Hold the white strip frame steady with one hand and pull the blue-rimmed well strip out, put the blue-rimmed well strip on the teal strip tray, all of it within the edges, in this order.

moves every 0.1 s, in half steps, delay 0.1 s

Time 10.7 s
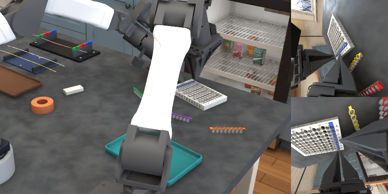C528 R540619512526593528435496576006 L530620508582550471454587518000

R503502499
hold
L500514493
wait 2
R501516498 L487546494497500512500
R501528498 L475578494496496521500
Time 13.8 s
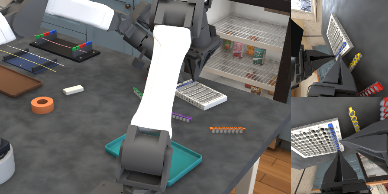C528 R539621512525593528435495575002 L530621509582551472453586518000

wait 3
R464572436465496516500
R478548459478498510500
R489524479488500504500
R498504499498500499500
R502486508505500499500
R502474515509500496500
R501472517
hold
hold
R504472516511500497500
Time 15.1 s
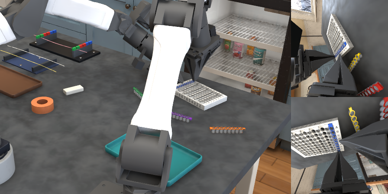C528 R539621512526593528435495575002 L530621509582551472453586518000

hold
hold
hold
hold
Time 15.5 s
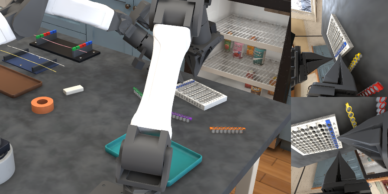C528 R539619514526592531434494575000 L530621508582551472453586518000

hold
R500500500500500500500 L500500500500500500500
hold
hold
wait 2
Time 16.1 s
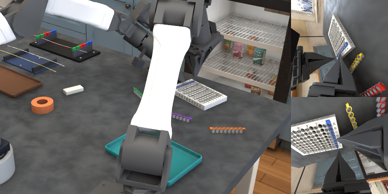C528 R539619514526592530434494575000 L530619508583548471455587518000

R501500498500500500509 L486550501500496516500
R500502496 L473584498498494527500
R497506493 L464614494497492536500
R497504493 L452644494495492544500
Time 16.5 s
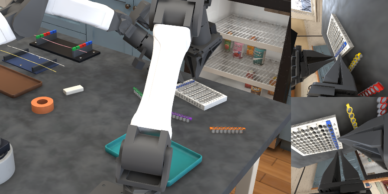C528 R539619513526592530435494575008 L530621508582550472453586518000

L449648492493492545500
L450648490493492545500
L449648492
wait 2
R491522480491500504500
R483552459479498508500
R477580442468498513500
R470604426457498516500
R468608422456498518500
R470606423457498516500
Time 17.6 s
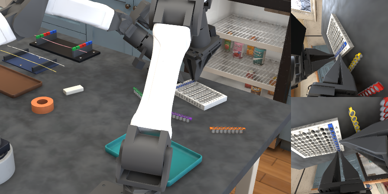C528 R538622512525593528434495575008 L530621508581551473452586518000

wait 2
R468606422457498516497
hold
R468606422457498516497
hold
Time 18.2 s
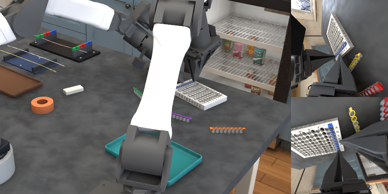C528 R538622512525592529434495575002 L530621508581551473452586518000

hold
R468606422457498516505
hold
hold
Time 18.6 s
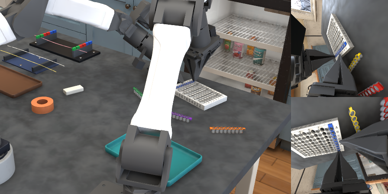C528 R538622512525593528434495575002 L530621508581551473452586518000

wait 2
R477578442468498513500
R483552462479500508500
R489526479489498503500
R503502495497500501500
R501494503503500499500
R499488506504500500500
R504480509505500499500
R502476513508500498500
R506474513
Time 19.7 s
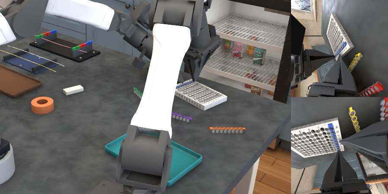C528 R539620512526592529434495575002 L530621508581551473452586518000

hold
R503476514
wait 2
R502484508505500499510
R500494504503500499506
R502500501500500500500
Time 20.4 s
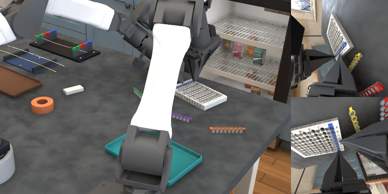C528 R539621512526592529434495575004 L530621508581551473452586518000

R502506497497500501500
R495520490493500503500
R492534483490500505500
R494534480488500504500
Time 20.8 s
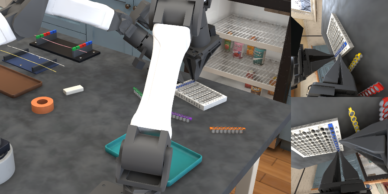C528 R538621512525592529434495575007 L530621508581551473452586518000

hold
hold
R494532480488500504497
hold
hold
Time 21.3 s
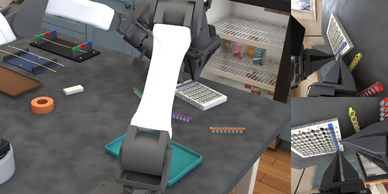C528 R539621512526592529434495575006 L530621508581551473452586518000

hold
hold
R491534480490500505497
hold
hold
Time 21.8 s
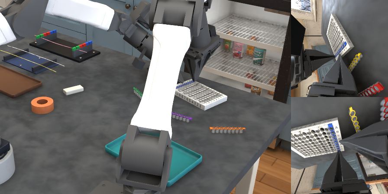C528 R539621512526592529435495575002 L530621508581551473452586518000

R492518490493500503504
R498502499499500502500
R502494504503500499500
R499488509505500499500
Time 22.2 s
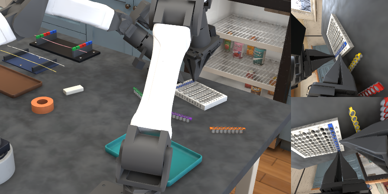C528 R539620513526592530434494575002 L530621508581551473452586518000

R504480512508500498500
R504472516508500498500
hold
R503470518511500497500
R503470518
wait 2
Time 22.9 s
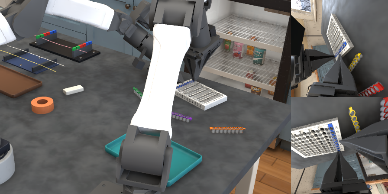C528 R539620512526592529434495575002 L530621508582551473452586518000

R506470518
R505466519
R505462519
R509460520
R505464522513500498500
hold
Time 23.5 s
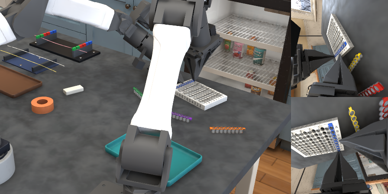C528 R539620512526592529435495575002 L530621508582551473452586518000

hold
R505464522
R505462522513500498500
R507462523
hold
R504460524
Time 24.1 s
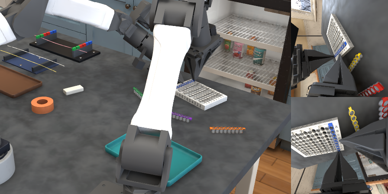C528 R539620512525593528435495575002 L530621508582551473452586518000

hold
R510462522
hold
R504464521513500498512
R499470513509498501500
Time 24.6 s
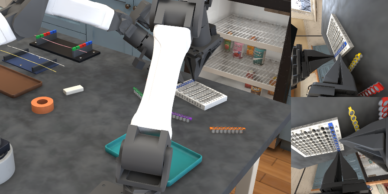C528 R539620512525593528435495575004 L530621508582551473452586518000

R493478503502498504500
R488486493497498505500
R489498484494498506500
R492504486
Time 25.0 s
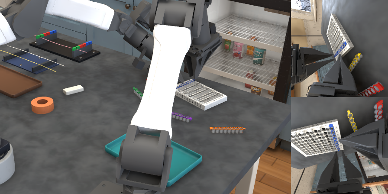C528 R537619511522594527434494575014 L530621508582551473452586518000

R496504491496500502500
hold
hold
hold
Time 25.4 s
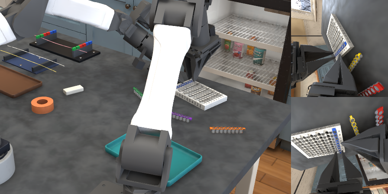C528 R536620510521595525434495575014 L530621508582551473452586518000

R496500500493498507500
R492502498489498514500
R491512499490498513500
R496520495
R500518496
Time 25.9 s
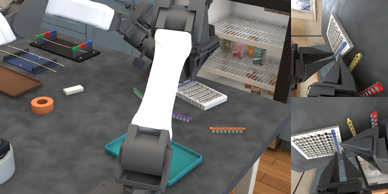C528 R535620510515597521433494574014 L530621508582551473452586518000

hold
hold
R506508494
R509506494
R509512494
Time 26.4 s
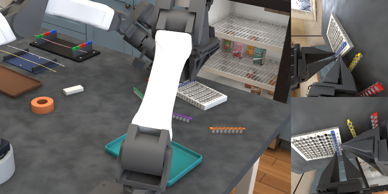C528 R535620510514597521433493574014 L530621508582551473452586518000

R508518495
R508522495
hold
hold
R508506495
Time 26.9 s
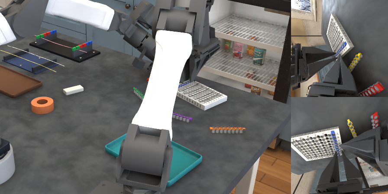C528 R535621510514597521433493574014 L530621508582551473452586518000

R509494496
hold
R507496500
R504502500
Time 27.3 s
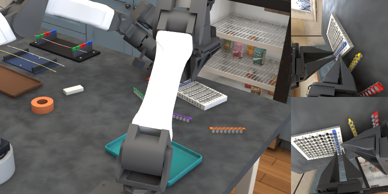C528 R536620509514597520433494574014 L530621508582551473452586518000

hold
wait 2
R505512499
R505518499
R504520500
